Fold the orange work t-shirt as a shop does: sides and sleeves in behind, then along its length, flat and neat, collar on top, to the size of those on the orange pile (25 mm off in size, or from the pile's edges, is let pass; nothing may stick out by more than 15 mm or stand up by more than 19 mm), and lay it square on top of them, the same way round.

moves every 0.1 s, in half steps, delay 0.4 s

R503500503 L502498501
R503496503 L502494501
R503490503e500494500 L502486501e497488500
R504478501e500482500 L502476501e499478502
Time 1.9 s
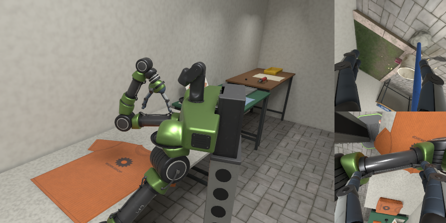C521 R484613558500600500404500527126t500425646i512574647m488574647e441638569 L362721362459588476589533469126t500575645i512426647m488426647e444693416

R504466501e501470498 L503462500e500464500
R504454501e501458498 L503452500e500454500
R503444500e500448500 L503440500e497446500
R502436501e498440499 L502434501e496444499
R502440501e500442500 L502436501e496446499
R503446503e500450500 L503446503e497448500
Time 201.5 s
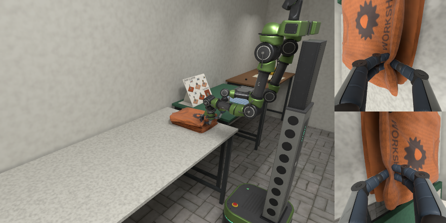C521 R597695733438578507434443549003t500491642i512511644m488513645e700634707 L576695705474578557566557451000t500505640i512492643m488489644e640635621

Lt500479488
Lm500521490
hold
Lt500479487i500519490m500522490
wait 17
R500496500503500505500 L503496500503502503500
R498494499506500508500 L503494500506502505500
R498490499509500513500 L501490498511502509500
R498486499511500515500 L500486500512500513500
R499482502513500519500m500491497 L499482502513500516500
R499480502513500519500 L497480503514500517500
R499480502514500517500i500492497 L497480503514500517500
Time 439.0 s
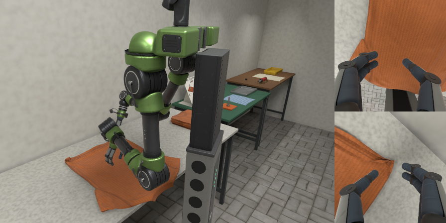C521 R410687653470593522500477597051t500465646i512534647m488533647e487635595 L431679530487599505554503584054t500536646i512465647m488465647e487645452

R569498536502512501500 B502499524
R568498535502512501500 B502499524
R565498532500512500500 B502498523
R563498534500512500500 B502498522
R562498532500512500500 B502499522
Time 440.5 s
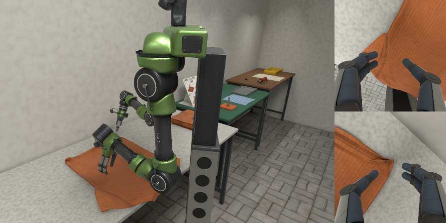C521 R411687653470593522500476597051t500465646i512534647m488533647e480640590 L425679510486599501531503595054t500536646i512465647m488465647e499645449

R528498514 B501500510
R525498511500504500500 B501499508
R522498508500504500500 B501499506
R518498507 B500500505
R513498506 B500500504
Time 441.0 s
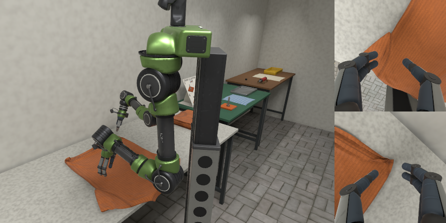C521 R411687654471593523500476597051t500465646i512534647m488533647e479641589 L425679507486599501526503596054t500536646i512465647m488465647e502645449

hold
R506498500
hold
hold
hold
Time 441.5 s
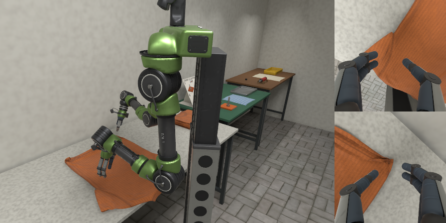C521 R411687654471593523500476597051t500465646i512534647m488533647e478641588 L425679505486599500524503597054t500536646i512465647m488465647e502645449

R500498497496504502500m500501500
R500498494492506503500t500499500i500501500
R497498495489510504500
R498500493486510504500
R497500495486512504500
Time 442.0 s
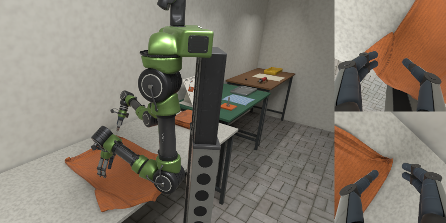C521 R412687654471593522500477597051t500465646i512534647m488534647e478641589 L425679505486599500524503597054t500536646i512465647m488465647e502645449

R498502493483512504500t500499500i500501500m500501500
R497504492485512505500
R497504492485512505500i500501500
R495506493485512505500i500501500m500501500
R495506493483512504500t500499500i500501500
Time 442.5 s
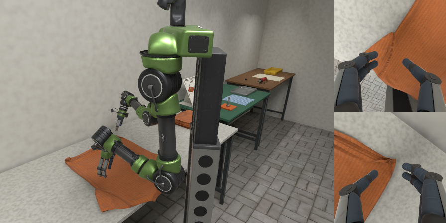C521 R411688653470594516508485599053t500464646i512534646m488534646e478641590 L425679505486599500524503597054t500536646i512465647m488465647e502645449

R497508495483512504500m500501500
R498510493483512504500i500501500m500501500
R497512492483514504500m500501500
R497512492482514506500t500499500i500501500m500502500
R497514492482514506500i500501500m500501500
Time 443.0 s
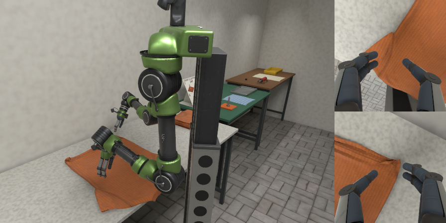C521 R410689652468594508517497599055t500463646i512535646m488535646e478640592 L425679505486599500524503597054t500536646i512465647m488465647e502645449

R495514493483512507500t500499500i500502500m500501500
R495516493485514505500i500501500m500501500
R495516493483514504500t500499500i500501500
R495516493482514506500
R495516493482514506500t500499500i500501500m500501500
